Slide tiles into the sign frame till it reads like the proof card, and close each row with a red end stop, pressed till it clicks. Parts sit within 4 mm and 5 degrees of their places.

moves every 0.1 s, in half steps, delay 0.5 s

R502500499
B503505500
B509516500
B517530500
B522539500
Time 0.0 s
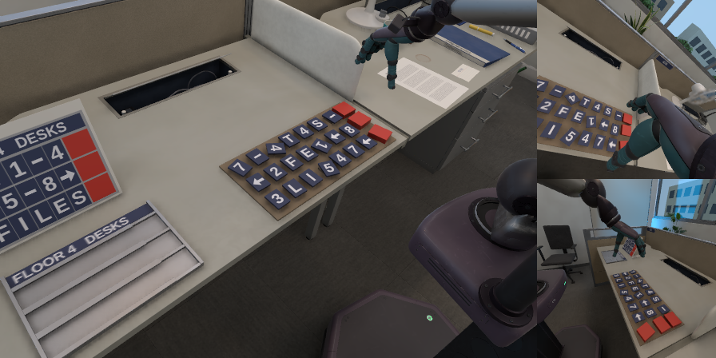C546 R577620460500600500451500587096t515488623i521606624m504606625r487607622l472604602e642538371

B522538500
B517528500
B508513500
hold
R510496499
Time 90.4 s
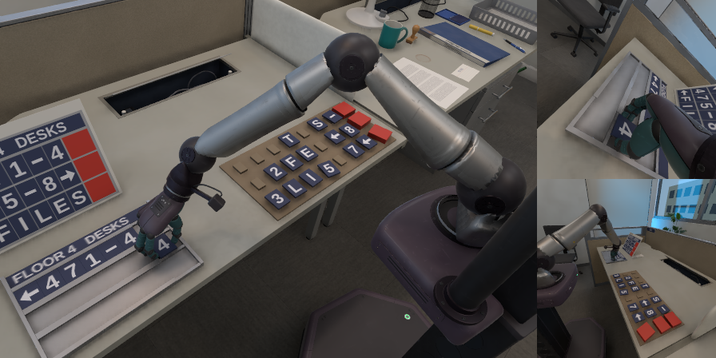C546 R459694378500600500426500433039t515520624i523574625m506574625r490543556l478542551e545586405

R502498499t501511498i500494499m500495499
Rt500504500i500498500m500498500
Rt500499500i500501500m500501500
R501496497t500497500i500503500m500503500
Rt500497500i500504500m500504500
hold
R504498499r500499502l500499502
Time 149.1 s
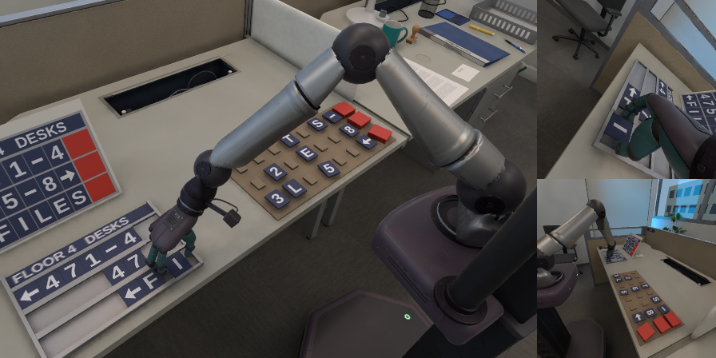C546 R467694369500600499425499434048t515515624i524578625m507578625r490543556l478542551e548581404

R461498458t500501500l500500501
R471500470r500499501l500500501
R484498484r500499501
hold
hold
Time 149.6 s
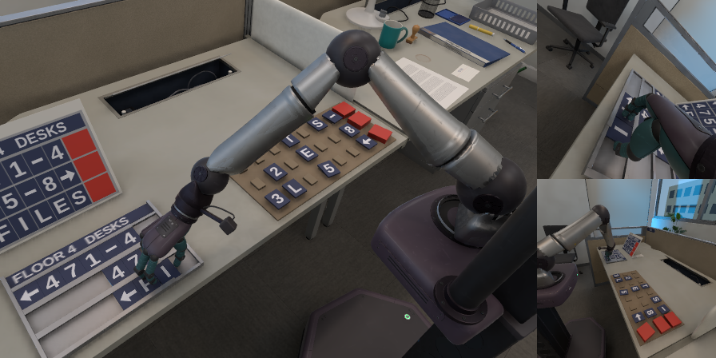C546 R461693361491599492427488433049t515514624i524578625m507578625r490542559l479540553e547587410

Rt500501500
hold
hold
R505488503t500501500
R511474507
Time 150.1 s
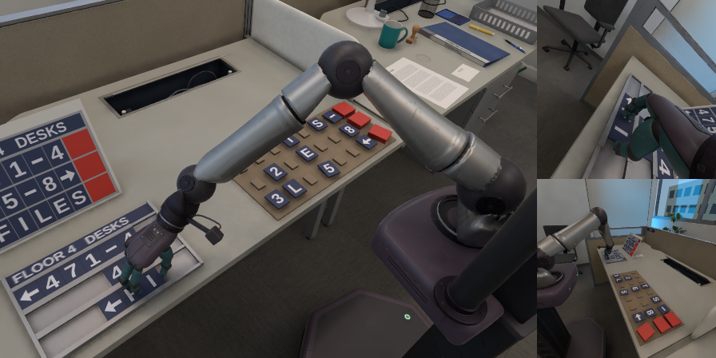C546 R455693356491599492427487433048t515515624i524578625m507578625r490541560l478540554e543589404

R525454519500502500500r500500501l501500501
R541442533502504499500r500500502l501500502
R564446552503506497500l501499503e553430518
R579456566504508494500r500500502
R594474580504508492500r500500502l500500502
R600486585506510492500r500500502l500500502
R605496587506510492500r500500502
R605498587506510492500
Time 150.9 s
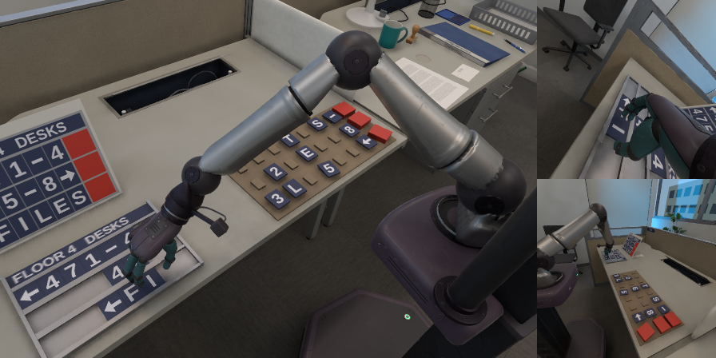C546 R459687359491599492426487434048t515515624i524578625m507578625r490541561l479540555e547583406

R605498587506510492500r500499501
R606498589506510492500r500499501
R606498589504510492500
R606500589503510495500e582474536
R606500589501508497500
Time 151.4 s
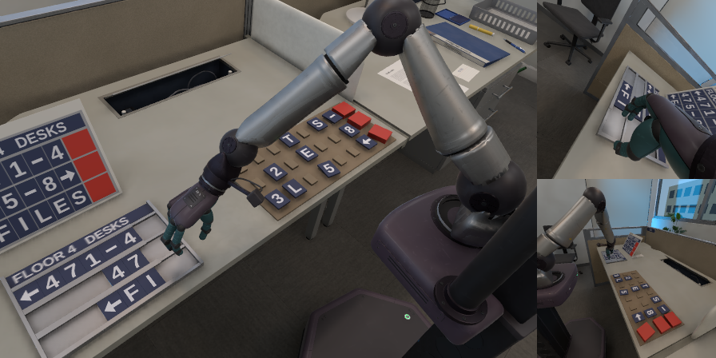C546 R477681375494600496421493438047t515515624i524578625m507578625r490541565l479539559e561570414

R606500589501508497500
R606500589501510497500
R606498589499510498500
R606498589500510500500
R606498589500510500500
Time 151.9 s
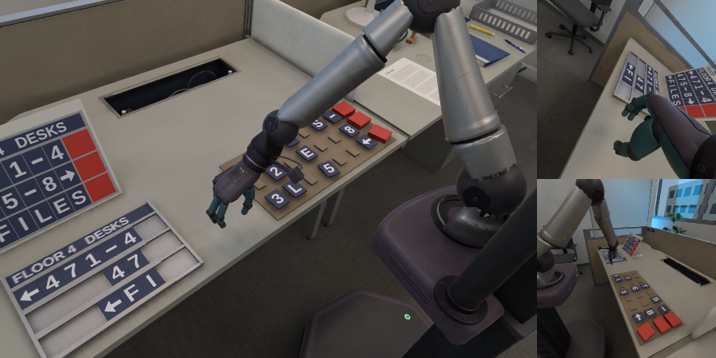C546 R499681394499600499417499445047t515515624i524578625m507578625r490540566l479539559e578564423

R606500589500510500500
R606500589500510500500e583492504
R606500589500510500500e578492499
R605500587499510498500e572494495
R600500585499510498500e568498494
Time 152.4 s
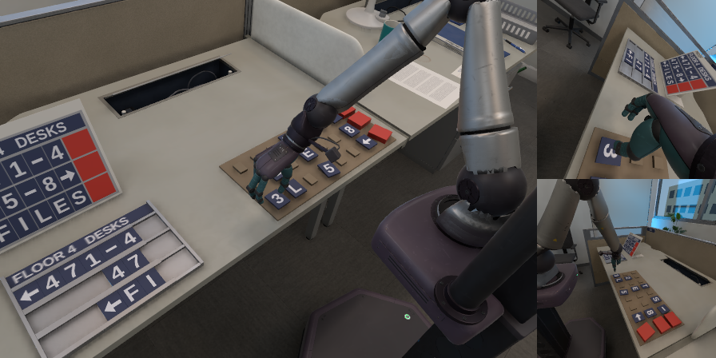C546 R521681414500600500413500450047t515515624i524578625m507578625r490540566l479539559e599561431

R594502580499508498500e559500495
R582504568500508500500e547502497
R567508556502506499500e535506503
R546512537
R529516524
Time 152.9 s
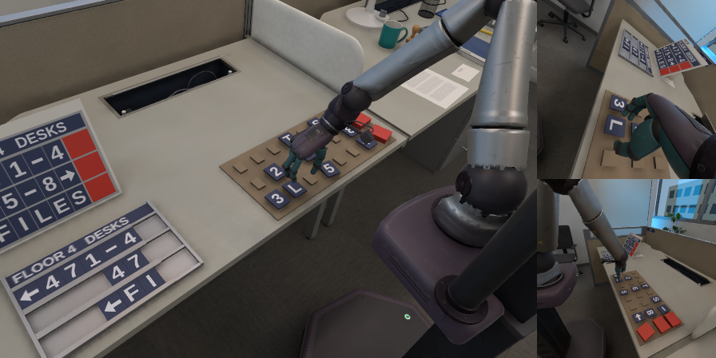C546 R543682433499600500410499457047t515515624i524578625m507578625r490540566l479539559e617560432

R515518512500502500500
R506518504
hold
hold
hold
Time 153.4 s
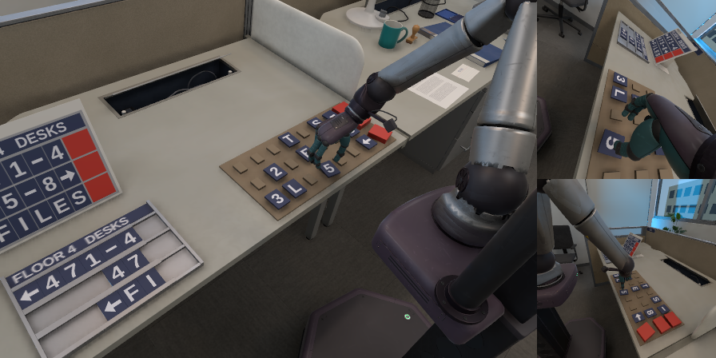C546 R559683447500600500407500462047t515515624i524578625m507578625r490540566l479539559e628561432

hold
hold
hold
R499500498
hold
